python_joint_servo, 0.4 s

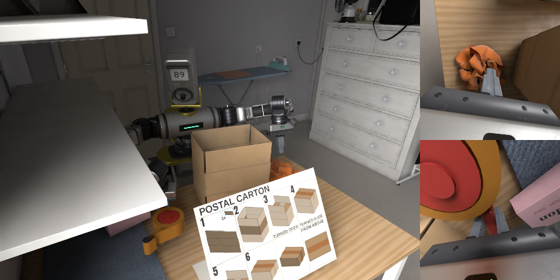R joints 89 45 -82 90 102 -104 63, 440 -216 815, -24 6 -97, -26 -97 0, 22. L joints 112 79 -84 121 98 -100 39, 373 330 922, 26 -2 -97, -6 -100 0, 0. Torso joints 231. Base. Camera 1261 -309 1495, -85 30 -44, 34 94 -2
right.servo_j([1.546, 0.782, -1.429, 1.572, 1.778, -1.820, 1.095])
right.gripper.move(0.022)
left.servo_j([1.955, 1.383, -1.468, 2.113, 1.718, -1.737, 0.685])
left.gripper.move(0.000)
torso.move(0.231)
base.move(0.000, 0.000, 0.000)

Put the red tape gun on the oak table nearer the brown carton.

right.servo_j([1.563, 0.759, -1.488, 1.665, 1.838, -1.830, 0.991])
right.gripper.move(0.000)
left.servo_j([1.950, 1.388, -1.472, 2.119, 1.713, -1.730, 0.684])
torso.move(0.233)
